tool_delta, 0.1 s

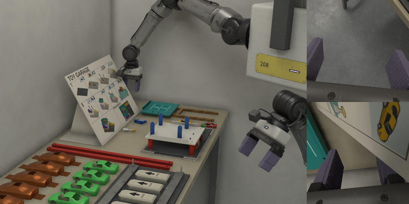R -94 627 2102, 0 100 -1, -95 0 30, 50. L 291 543 1170, -53 82 -21, -36 0 93, 94. Base. Camera 724, 1 31 95, 100 -2 0

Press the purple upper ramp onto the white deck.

R497534503500500500500 L500500500 B500500500
